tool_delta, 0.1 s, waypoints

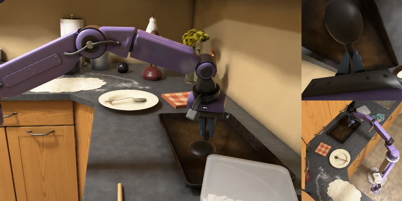R 178 348 714, 19 94 29, -93 8 36, 13. Camera 430, 1 34 94, 100 -4 0

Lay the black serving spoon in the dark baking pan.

R493485532504501510487
